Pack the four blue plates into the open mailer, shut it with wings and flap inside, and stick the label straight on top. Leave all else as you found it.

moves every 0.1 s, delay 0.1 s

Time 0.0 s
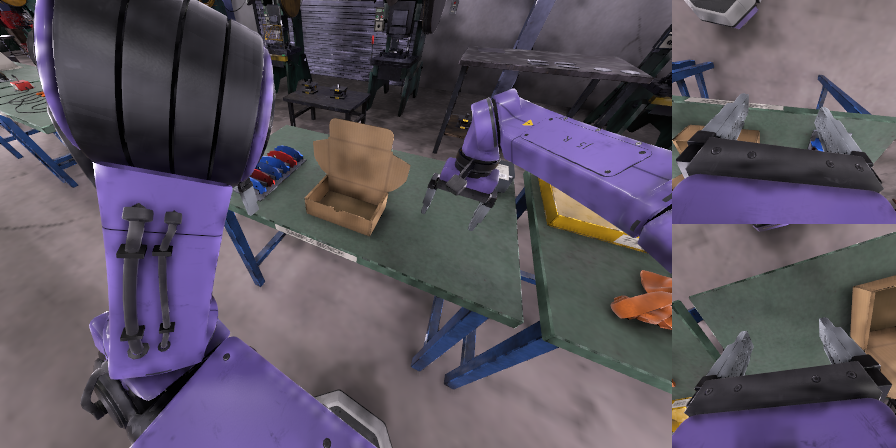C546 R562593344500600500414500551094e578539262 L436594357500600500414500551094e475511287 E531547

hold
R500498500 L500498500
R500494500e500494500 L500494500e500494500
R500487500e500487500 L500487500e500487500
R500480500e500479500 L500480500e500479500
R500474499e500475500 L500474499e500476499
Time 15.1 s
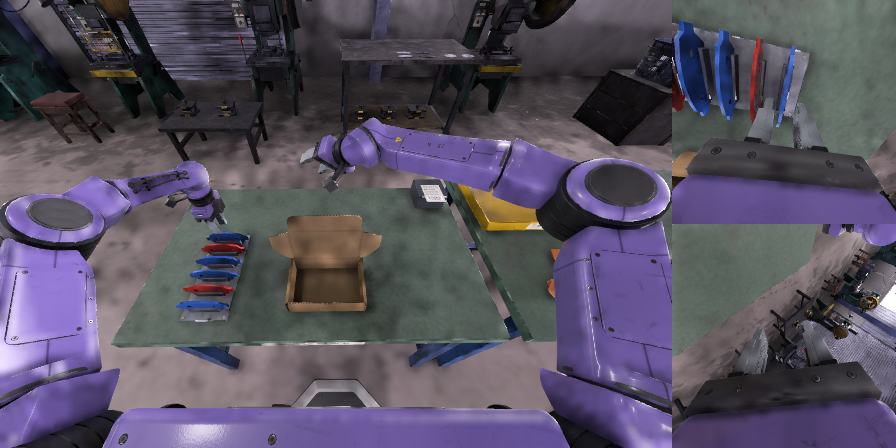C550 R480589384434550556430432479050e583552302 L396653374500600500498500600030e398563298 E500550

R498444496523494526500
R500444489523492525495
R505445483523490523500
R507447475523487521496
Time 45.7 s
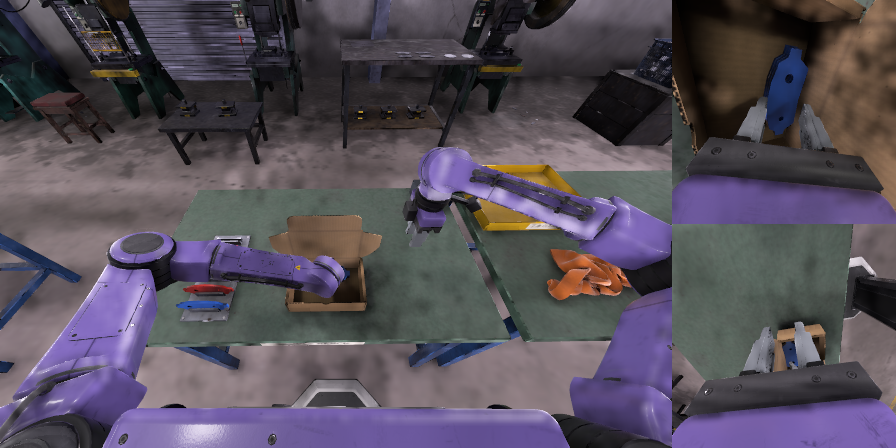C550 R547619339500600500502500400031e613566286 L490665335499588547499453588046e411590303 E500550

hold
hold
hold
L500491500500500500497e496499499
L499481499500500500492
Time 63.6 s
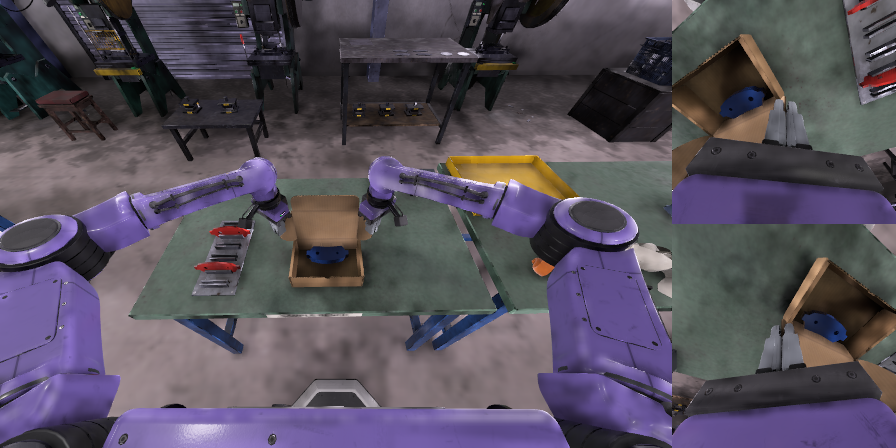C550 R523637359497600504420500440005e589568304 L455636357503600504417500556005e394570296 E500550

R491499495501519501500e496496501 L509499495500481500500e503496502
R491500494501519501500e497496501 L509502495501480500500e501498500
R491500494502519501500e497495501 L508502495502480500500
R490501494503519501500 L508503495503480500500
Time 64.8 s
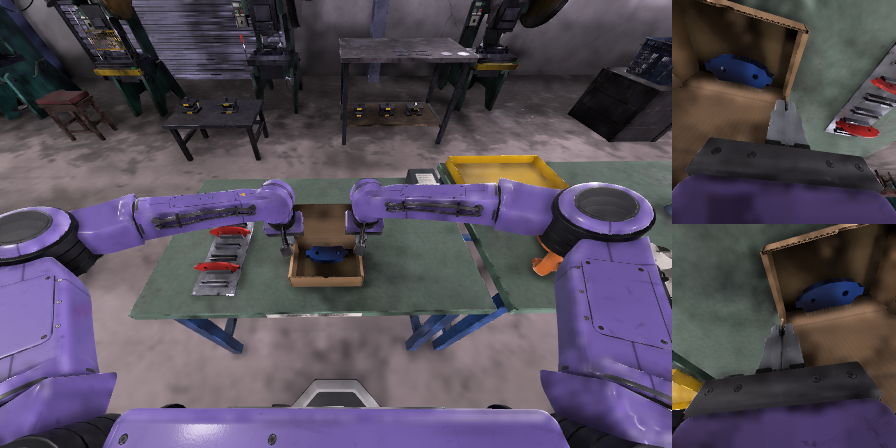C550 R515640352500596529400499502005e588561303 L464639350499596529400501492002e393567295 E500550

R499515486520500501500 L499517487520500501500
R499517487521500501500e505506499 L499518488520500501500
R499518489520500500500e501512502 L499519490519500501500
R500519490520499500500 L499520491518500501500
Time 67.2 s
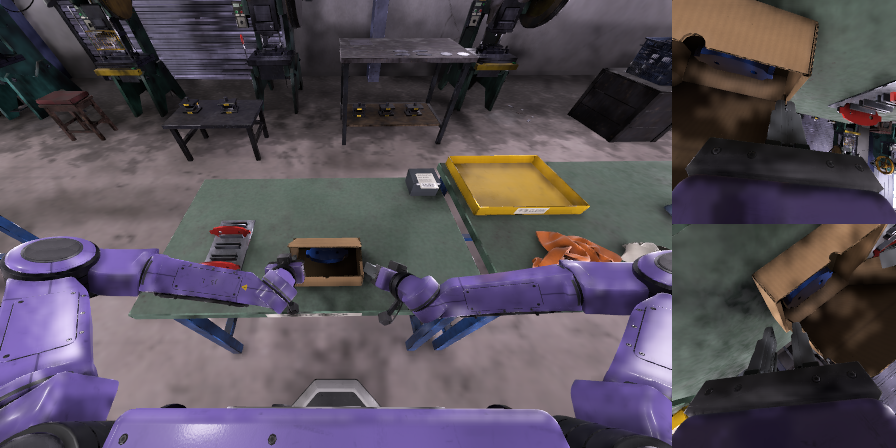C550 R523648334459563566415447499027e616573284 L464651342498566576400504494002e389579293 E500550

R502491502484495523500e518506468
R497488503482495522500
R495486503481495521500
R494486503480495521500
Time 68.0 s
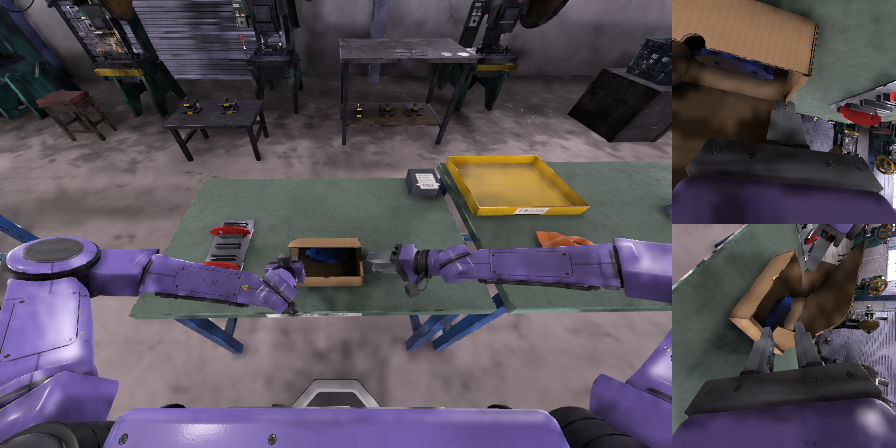C550 R522640334421552532454415524030e617558278 L464651342498566575400504494002e389579293 E500550

R498484503479495520500e473481521
R497484502479495520500e480494518
R497484503480495520503
R497484502480495521500
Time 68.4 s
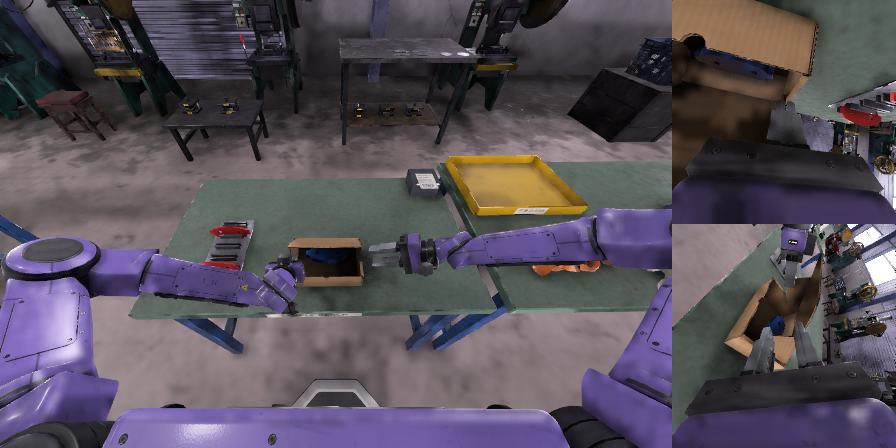C550 R521633335407535513475415547033e606548287 L464651342498566575400504494002e389579293 E500550

R497483503480495521500e485509518
R497483503480495521500e483508518
R498483504481496520500e482509518
R498486504484497517500e487511514
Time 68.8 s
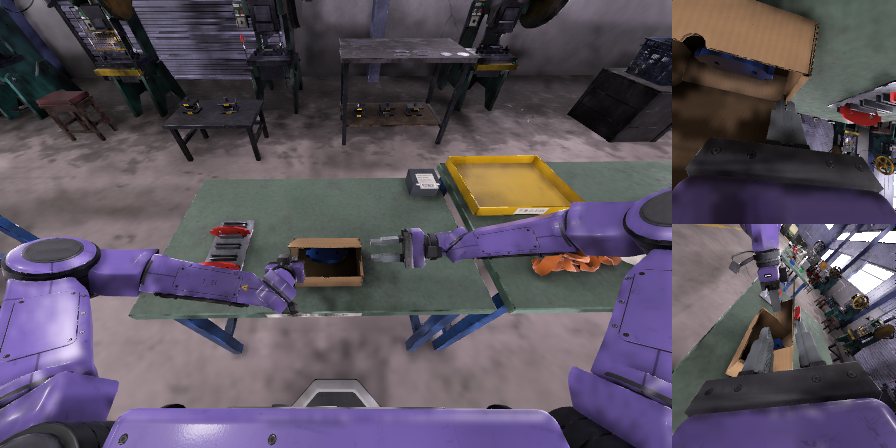C550 R521627336401512502492426566033e600552294 L464651342498566575400504494002e389579293 E500550

R499489503488497513500e493511509
R499494502493498508500
hold
hold
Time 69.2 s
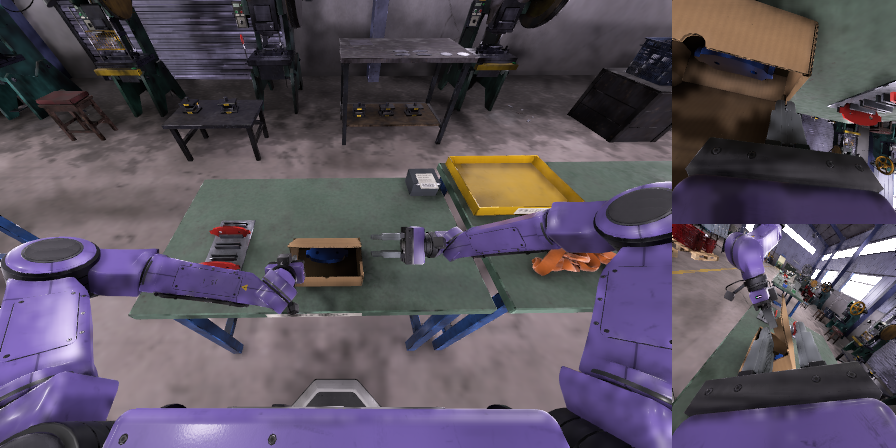C550 R520624337400500498499433574033e598554296 L464651342498566575400504494002e389579293 E500550

hold
hold
hold
R499501501
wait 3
R494501500501500500497
R487502499501500500492
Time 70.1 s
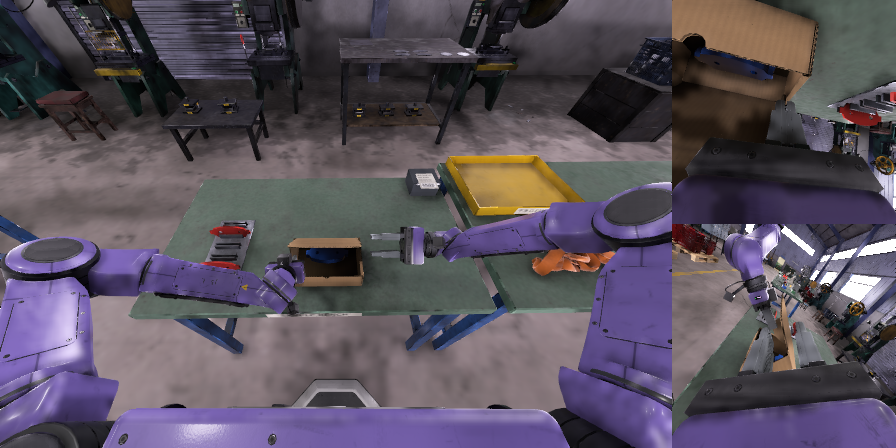C550 R520624337400500498499433574033e598555296 L464651342498566575400504494002e389579293 E500550

R480502499
R476502500501500500497
R477501500
R481501500
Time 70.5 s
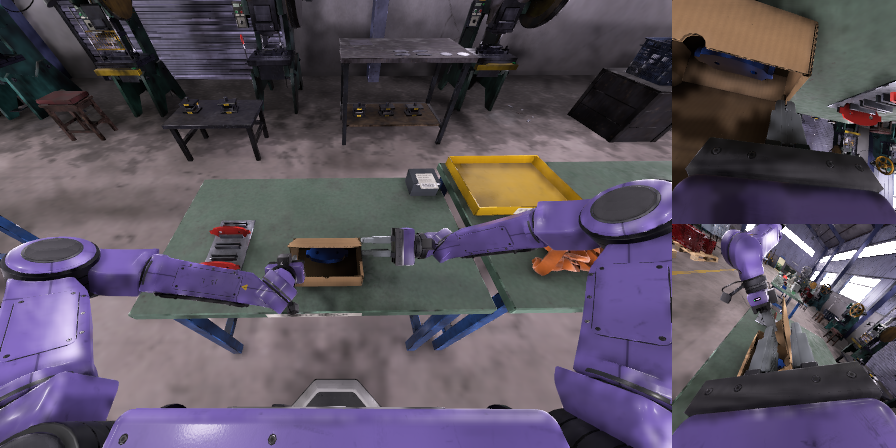C550 R513625336400500498499432573022e595555298 L464651342498566575400504494002e389579293 E500550

R488500500e497501502
R495500501500500500478e500502501
R499500501e501501500
hold
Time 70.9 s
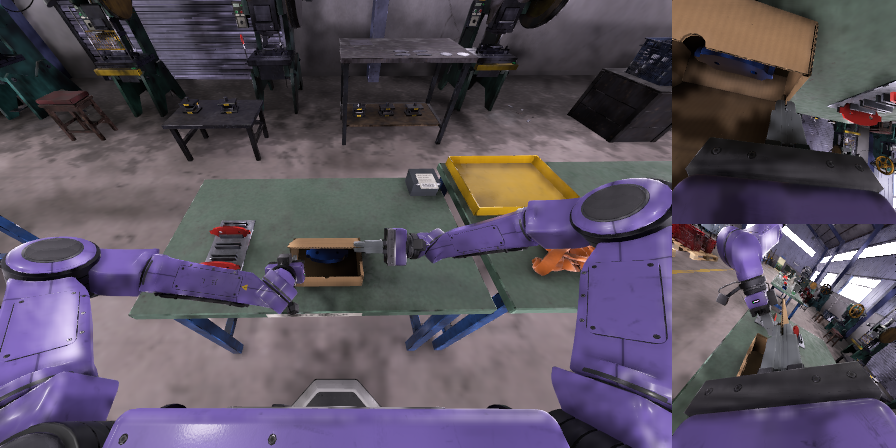C550 R509625336400500498499432573002e593556300 L464652342498566575400504494002e389579293 E500550

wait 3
L499503501498500501518
L498501498
L498498493
L498494482
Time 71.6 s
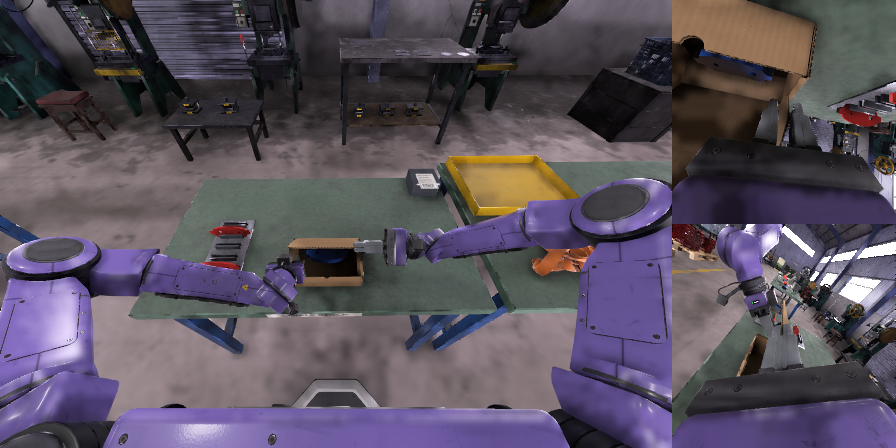C550 R509624336400500498499432573002e593556299 L464652342498567575400504494020e389579292 E500550

L498493474499500500503
L489495475494502503500
L479498481488506505504
L470499490482510508500
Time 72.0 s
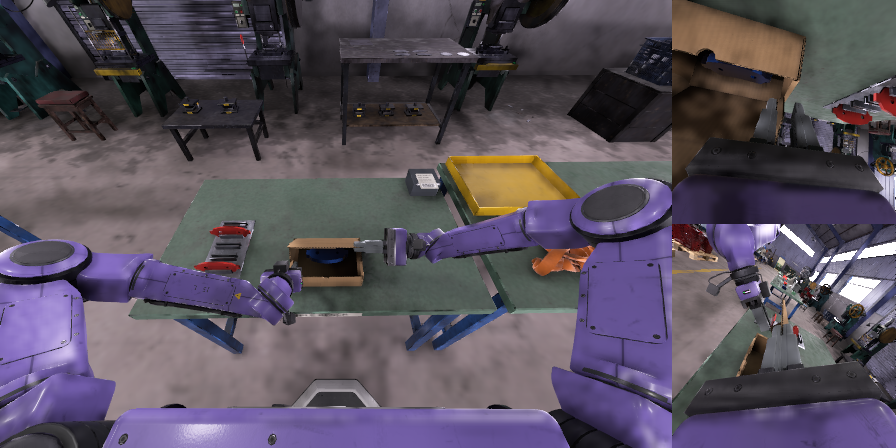C550 R509624336400500498499432573002e593556299 L462650334498568573400503495023e387578290 E500550

R500501500 L468498496480513509506
R500503499505500500500 L476493502481517510500
R500505497510500500500 L485488505484520509505e486484480
R500507495516500500500 L494483507486522509500e493485489
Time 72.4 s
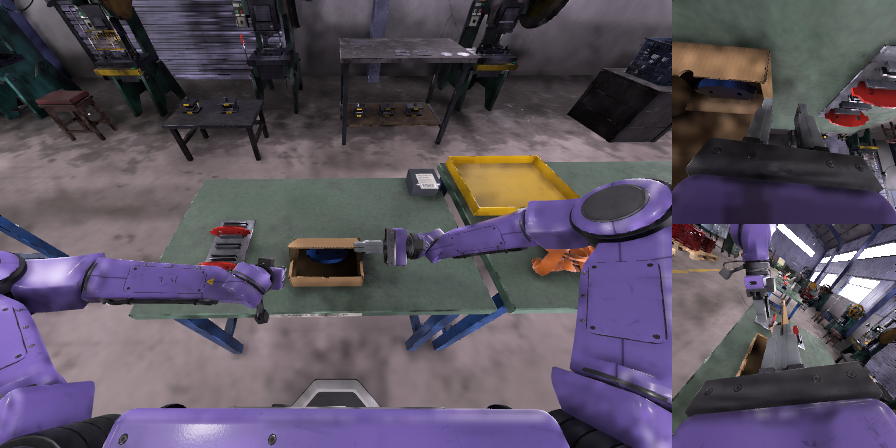C550 R509625336400500498499429570002e594557299 L451648332500584554401491514038e377569279 E500550

R500509494519500500500 L496481508487522508506e498486494
R500510494522500500500 L497480508487522508500e502485499
R500510494522500500500 L497479509488522508506e503485501
R500510496523500500500 L498479508488522508500e506487505
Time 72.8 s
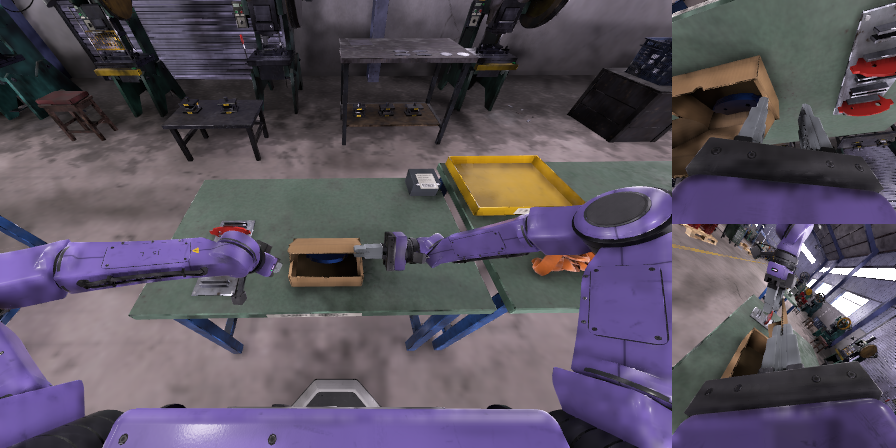C550 R509627334400499498499416555002e596559299 L450642334504591541409487539044e376565277 E500550

R500510496523500500500 L498480508488522508506e507488507
R500511497523500500500 L498481508488522508500
R500511497523500500500 L500482508488522508505
R500511498523500500500 L506484507489523508500
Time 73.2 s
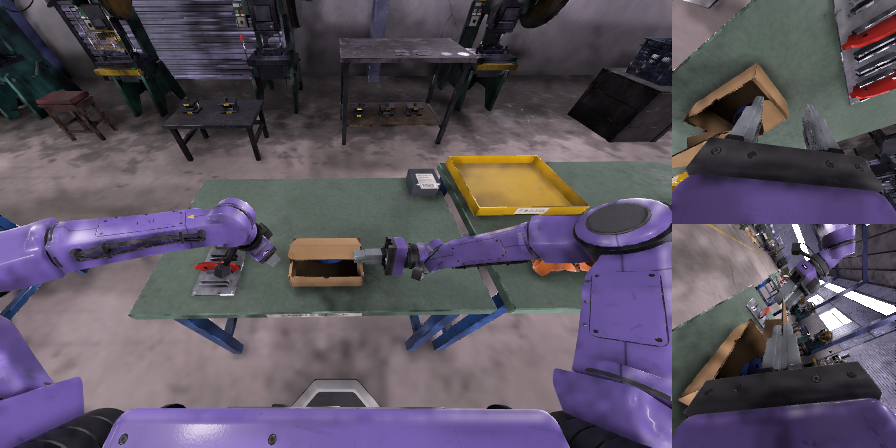C550 R509631332400499498500404526002e600565298 L449634337504597523427487567061e379560280 E500550

R500511498523500500500 L514488506490523507506
R500511499522500500500 L524493505493523505500
R500511499522500500500e499508502 L533498505494522504504e529497527
R500511500522500500500e497507503 L538502503496520503500e530501527
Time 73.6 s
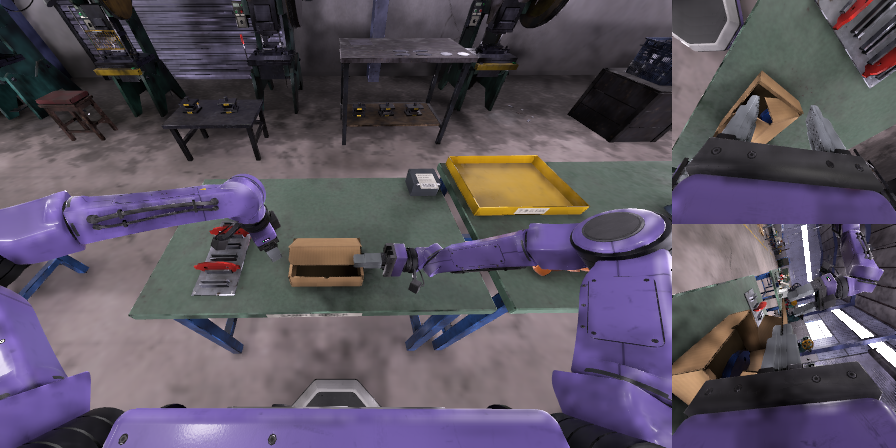C550 R509635331400499498501400498002e601569297 L455630339501599511451491587071e388556288 E500550

R500511501523500500500e493504505 L541505502497518502505e531503526
R500511502523500500500 L542506501498517501500e532504524
R500511502522500500500 L542506501498517501504
R500511502522500500500e496508503 L542506502498518501500
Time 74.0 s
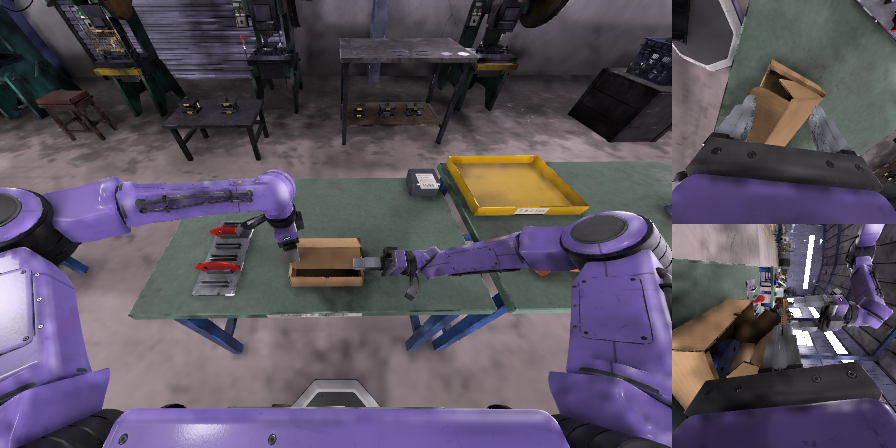C550 R509639331400499498501405470002e599571298 L470631340500600507473494596080e400557298 E500550

R500510503522500500500e494505504 L541506502498517501500
R500510504522500500500e494505504 L536506502498515500500
R500509504521500500500e492504505 L529504501499512500500
R500508504519500500500 L517502501499507500500
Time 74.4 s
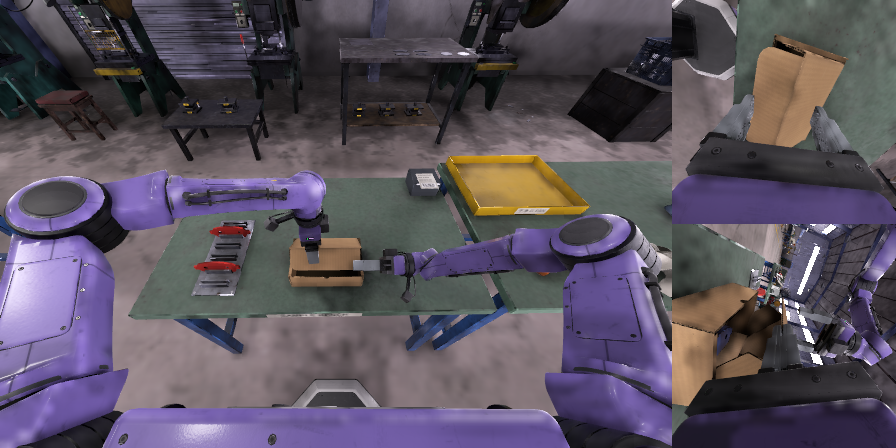C550 R509642332400500498502417445002e597573300 L484633341500600504493496600080e411559304 E500550

R500507503516500500500 L508501500500503500503
R500504502510500500500
R500502501
hold
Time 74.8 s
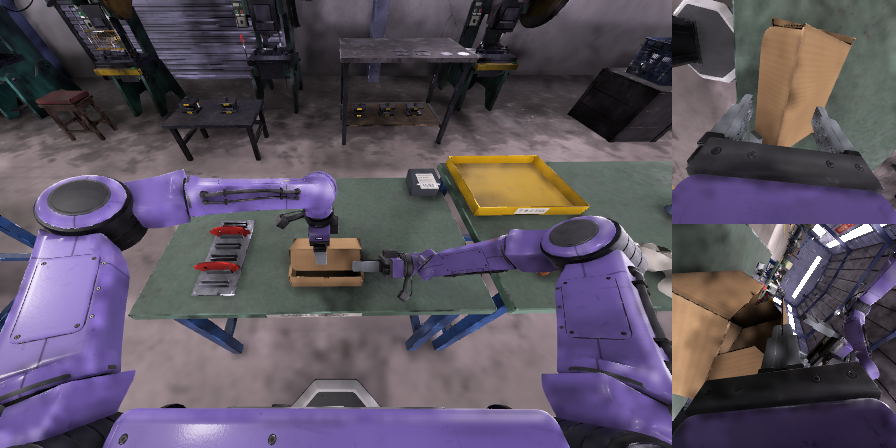C550 R509645333400500498502428431002e596575300 L487634341500600503498497600083e413560304 E500550

hold
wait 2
L500507501500500500496
L500515501500500500491
L500520501
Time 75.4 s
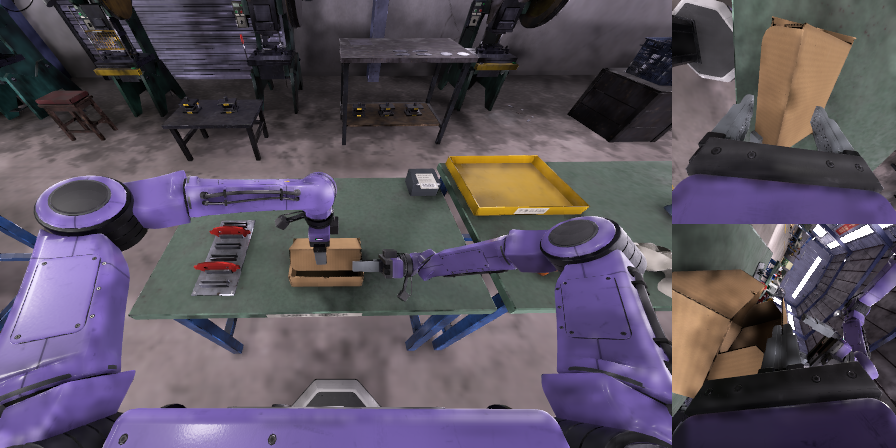C550 R509645333400500498502428431002e596575300 L487635341500600504498496600074e413560304 E500550

L500520501500501500496
L500518501
R501500500501500500511 L500514501
R505500500 L500508501e500506501
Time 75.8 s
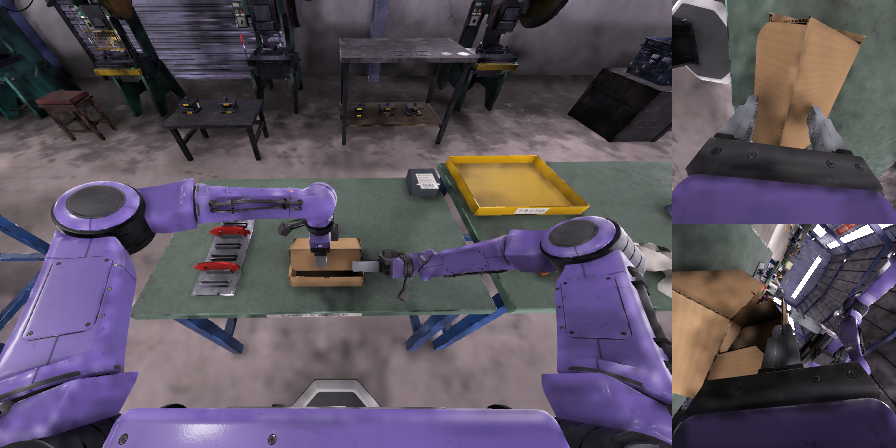C550 R509645333400500498502428431002e596575300 L487642341500600503499497600070e414563305 E500550

R510500499e500495500 Le498505500
R520499500500500500500e500492500
R526499500
R528499501e505494497
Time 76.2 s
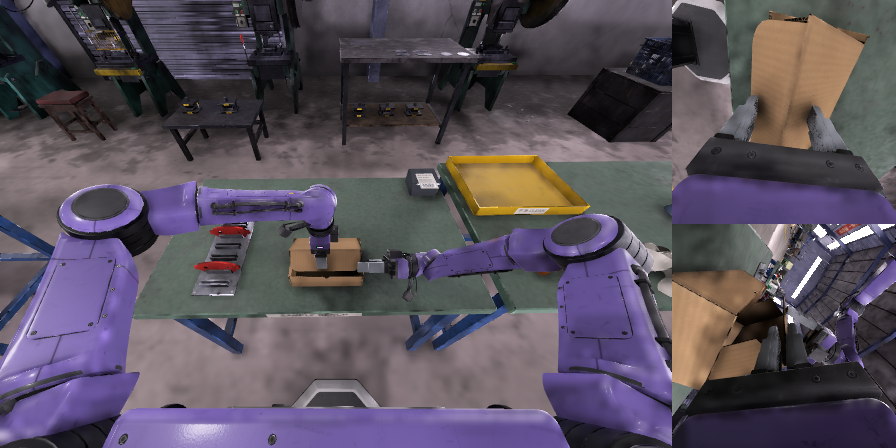C550 R514644333400500498502428430013e597573300 L487643341500600503499497600070e414565306 E500550

R524500501e501493499 L500501501501499500496
R515500501e498495501 L500502502505499500500
L500504502508500500494
L500505503512500500500
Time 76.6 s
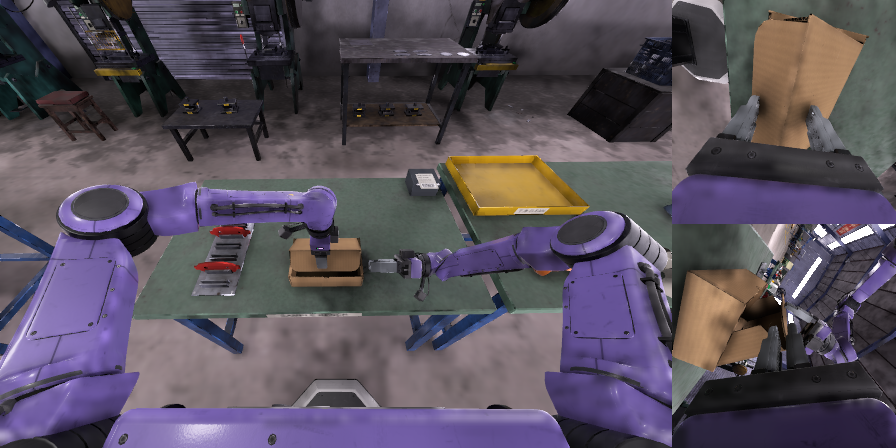C550 R522644333400500498501428431013e597571300 L487644341500600508498492600061e414564305 E500550

L500506503514500500495
L500506503515500500500
L499507503515500500497
L499508503515500500500e497500499
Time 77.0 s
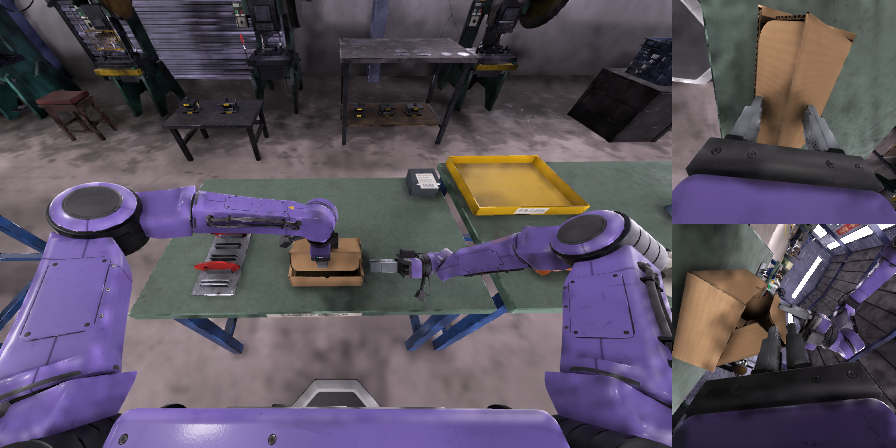C550 R522644333400500498502428430013e597571300 L487645342500597522498478597054e413563305 E500550

L499510501515500500500e498503500
L499511499514500501500e500504501
L499510498512500501500
L500507499508500500500
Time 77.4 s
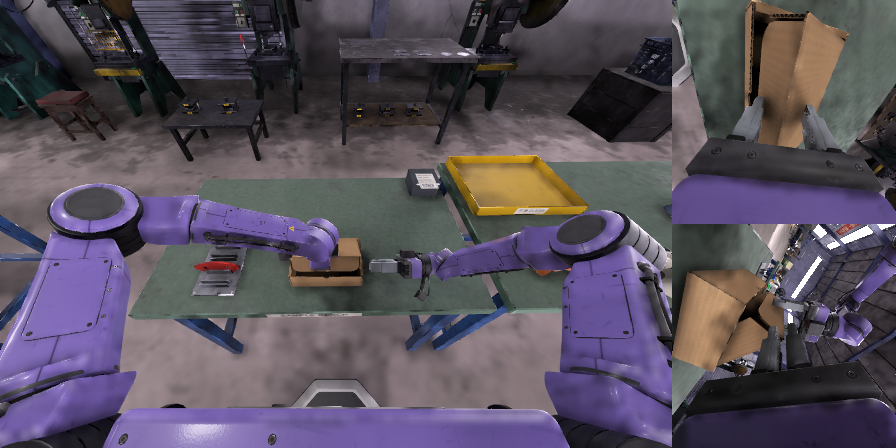C550 R522644333400500498502428430013e597571300 L487649342499591540498460591054e412564305 E500550

hold
hold
hold
L499504502504500501500
L499507502507500501500
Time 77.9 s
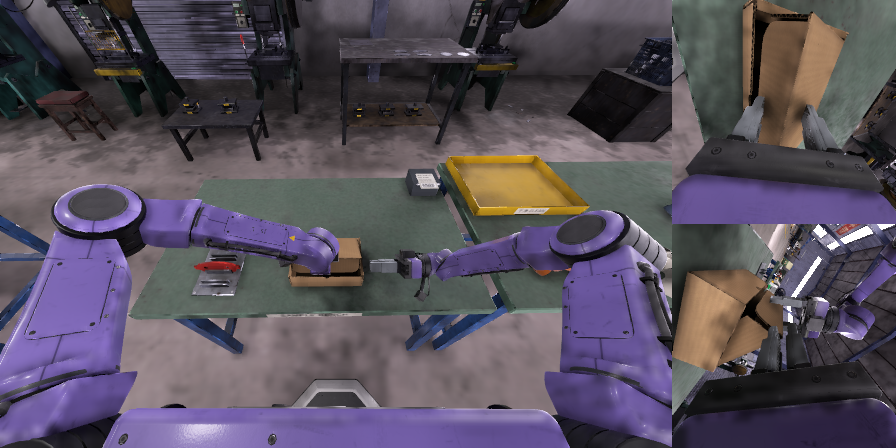C550 R522644333400500498502428430013e597571300 L487650341500590543498457590054e413564305 E500550

L499509500507500500500
L499509499505500500500
L499509498499500500497
L499509497493500500509
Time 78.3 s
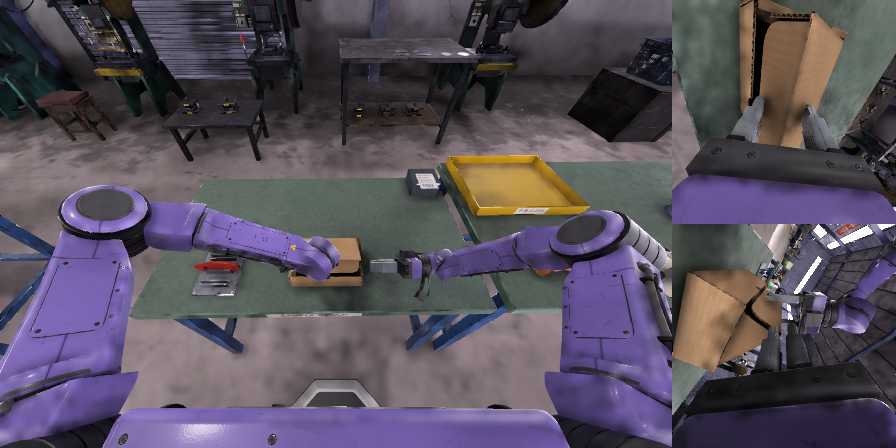C550 R522644333400500498502428430013e597571300 L487652341499587550498450587054e414565306 E500550

L499509496486500500500
L499508496482500500503
L499508495479500500500e498507500
L500509494478500500505
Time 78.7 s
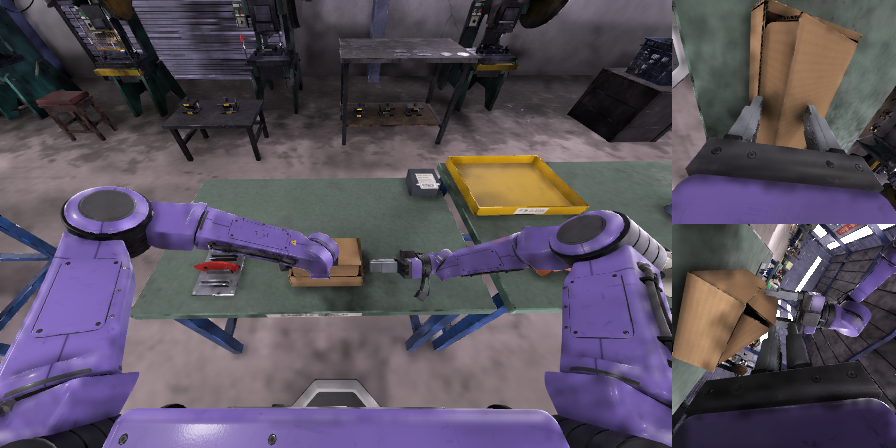C550 R522644333400500498502428430013e597571300 L487654340499592538499462592058e413566306 E500550

L500510493480500500500
R500499502 L501511494484500500500
R504499509500503500500 L501512495489500499500
R509498520500507501504 L500511496493500500500
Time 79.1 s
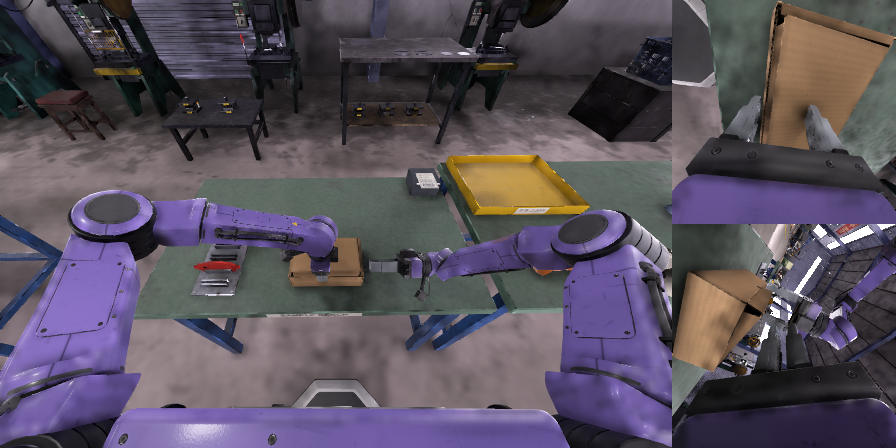C550 R522644333400500498502428431013e597570299 L487657337499599514499486599063e414569306 E500550

R517496536500514501500 L500510498496500500500
R524494550500519502504 L500508499
R532493560499523502500 L500506499
R538493564498526503503e509505494 L500502499
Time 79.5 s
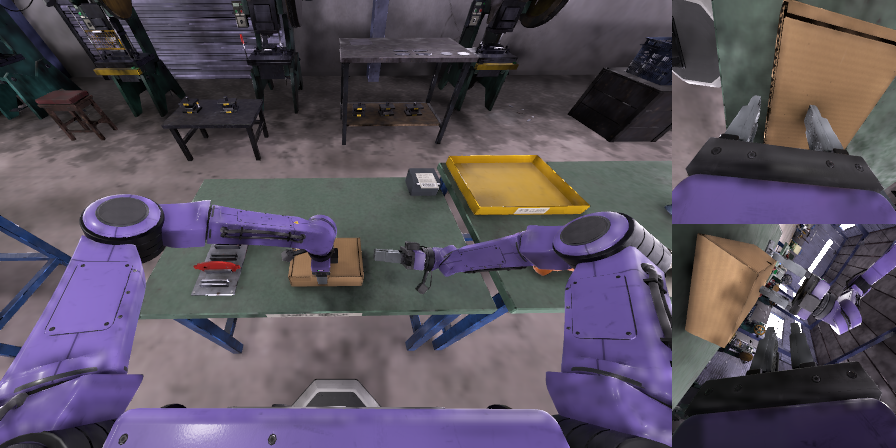C550 R528642347401498515490428431020e599571299 L487660337500600509498491600063e415571306 E500550

R543493564496528503500e510506493 L500493498e496499499
R548494561493528504503e511505492 L500482498
R551496556491528505500e509504495 L500467497500499500500
R553497551489528506500 L499457497500497500497
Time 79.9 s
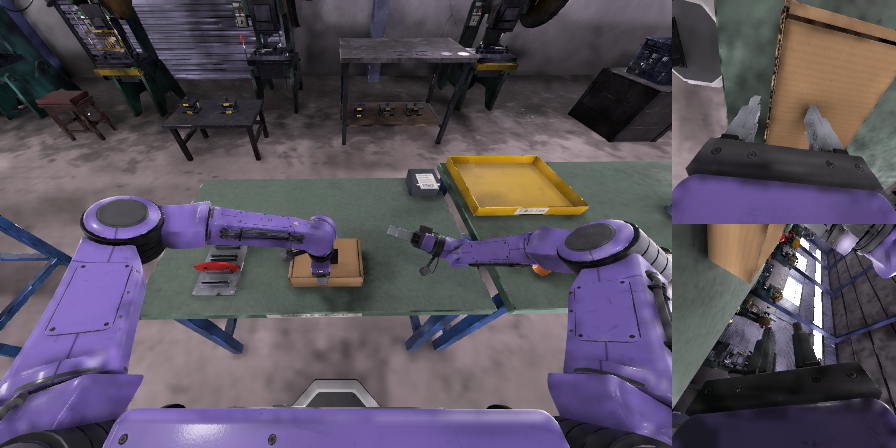C550 R541641367410497543474425440026e601574297 L487659336500600509498491600063e414571306 E500550

R554500545488528507500 L495461496499489499500
R554501541487527508503 L492470496499481499497
R553504535487525510500 L488483497499475499500e492486494
R551505531486524511500 L487491497499472499496e491490494
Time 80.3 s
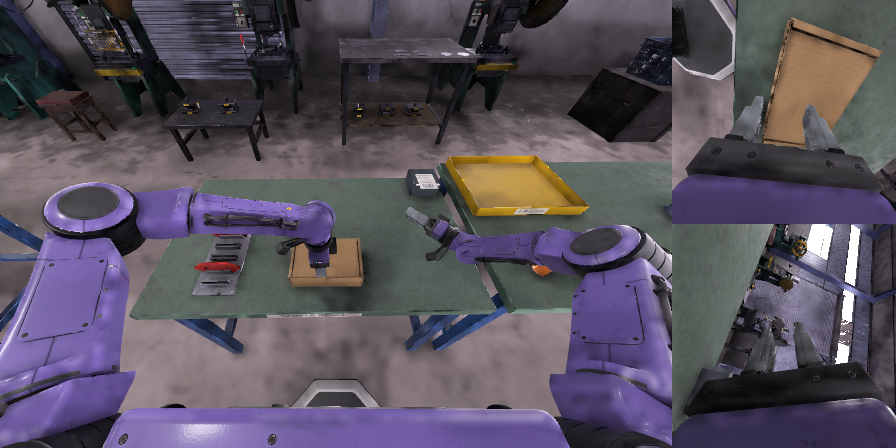C550 R563641387432499573464413465029e604575296 L485645335500600509483492598057e411560304 E500550

R549508525486523512500 L487496498499471498500
R546508521486522512500 L487496498499471498497
R543510516486520513500 L488497498499471498500
R541511513486519514500 L487497497499471499497e494491495
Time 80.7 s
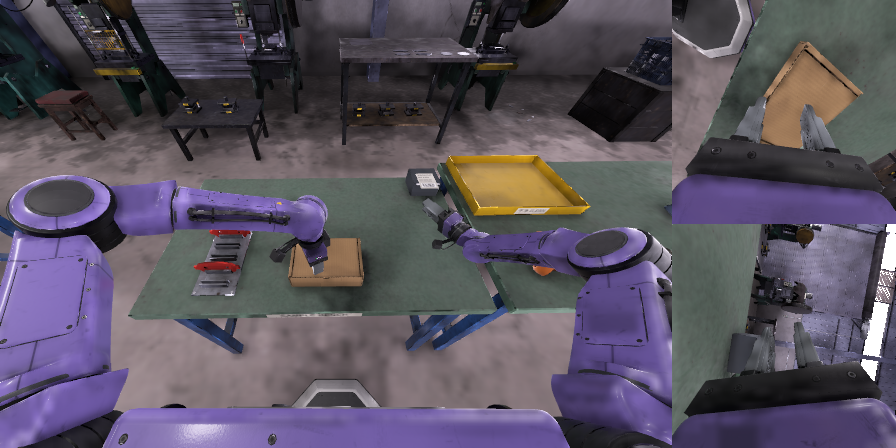C550 R578642395452503587470406487029e605575294 L481643334499600507452493588050e408557302 E500550

R540512511486519514500 L488497497499471499500e493493495
R538513510486518514500 L487497498499471499497
R533511508488516512500e504500496 L487497498499471498500
R526509506490513509500e504501497 L487496498499472498497
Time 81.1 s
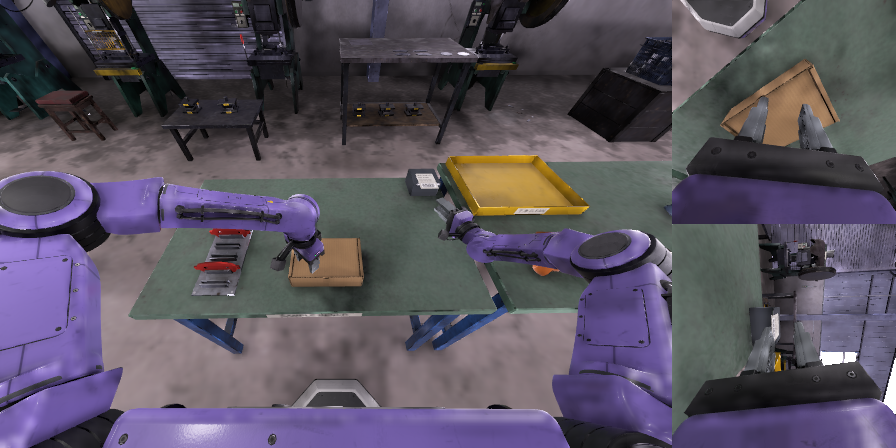C550 R594647400473514595489401511029e606575294 L476642333498600506421495561044e405553299 E500550

R516505503494508505500 L488496497499472498500
L488496497499471498497
L487497497499471498500
L488497498499472498500e492493493
